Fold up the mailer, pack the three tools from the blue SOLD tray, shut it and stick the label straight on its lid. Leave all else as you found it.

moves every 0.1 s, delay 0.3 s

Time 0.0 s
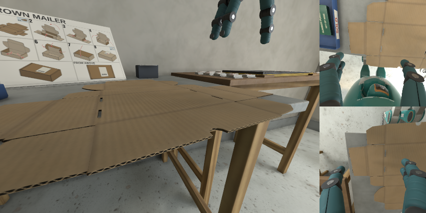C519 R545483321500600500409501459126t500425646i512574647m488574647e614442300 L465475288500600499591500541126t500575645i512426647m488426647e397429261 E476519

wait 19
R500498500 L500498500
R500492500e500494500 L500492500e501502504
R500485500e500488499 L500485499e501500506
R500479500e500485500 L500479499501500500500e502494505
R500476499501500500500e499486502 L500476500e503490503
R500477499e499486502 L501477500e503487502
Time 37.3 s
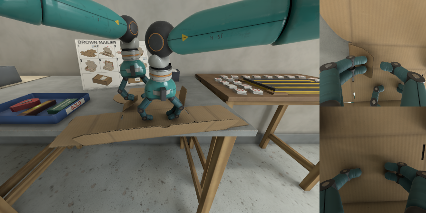C526 R500552336498598517598499518047t500468630i512532631m488532630e566484294 L475544359506600502598494519024t500523630i512482630m488481630e434476295 E500526

L483502499499500502500t500496499i500505500m500505500
L484502499t500496500i500505500m500505500
L486502499500500501500t500496500i500505500m500505500
L487502499500500501500t500496500i500505500m500505500
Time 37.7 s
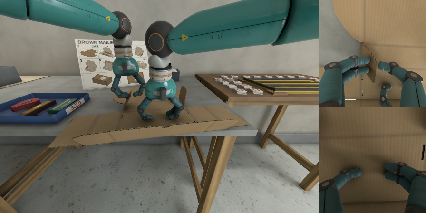C526 R500552336498598517598499518047t500468630i512532631m488532630e566484294 L468543358503600501598497519014t500518629i512488630m488487630e428475294 E500526

L489502500499500501500t500496500i500505500m500505500
L491502501499500501500t500496500i500504500m500505500
Rt500499501 L494502501t500495500
L495502501t500500499i500501500m500500499
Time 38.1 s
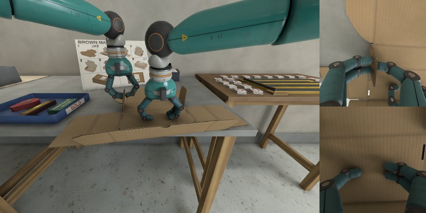C526 R500552336498598517598499518047t500468630i512532631m488533630e566484294 L462543357501600501598499519004t500514629i512493631m488492630e423475294 E500526

L497502501t500495496i500505497m500504497
Lt500490492i500509493m500509494
Lt500486490i500512491m500512492
Lt500487491i500511492m500510493
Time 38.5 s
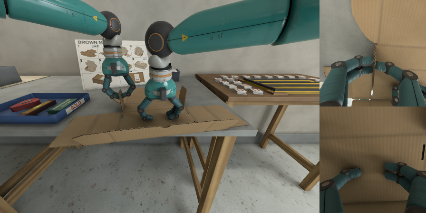C526 R500553336498598517598499518047t500468630i512532631m488532630e566484294 L460543357501600501598499519000t500512629i512495631m488494630e422475293 E500526

Lt500486491i500512493m500511493
L500500500501500501500
L501496494504500502500
L502492486508500502500
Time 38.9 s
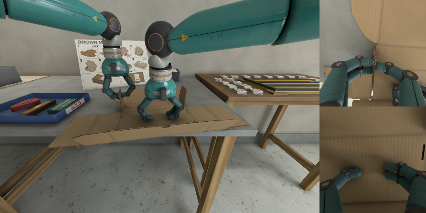C526 R500552336498598517598498518048t500468630i512532631m488532630e566484294 L460543356501600500598499519000t500510628i512496630m488495629e422475293 E500526

L503493479511500502500
L505495475512500502500
L506499473512500502500
L507504473512501502500
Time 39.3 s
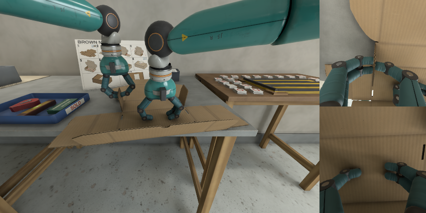C526 R500553336498599517598499518047t500468630i512532631m488532630e566484294 L461541352497599512598501519000t500510629i512496630m488496630e413472291 E500526

L508510473511501502500
L507516474511501501500
L506522476511501502500
L505526480510501502500
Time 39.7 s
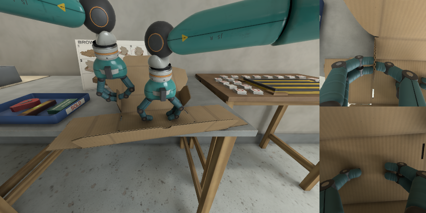C526 R500553336498599517598499518047t500468630i512532631m488532630e566484294 L462540342493595532598501519000t500510629i512495629m488496630e404471287 E500526

L504527487506501501500
L502526494502500500500
L501525500500500500500
L500525502
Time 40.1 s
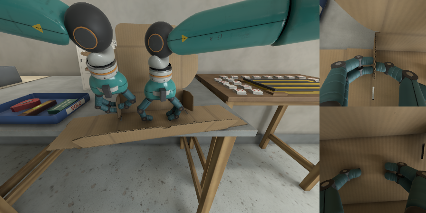C526 R500553336498598517598499518047t500468630i512532631m488532630e566484294 L464546335492588546598500519000t500510628i512495629m488495630e401475285 E500526

L499530501
Rt500500502m500503507 L499530501
hold
L500519500
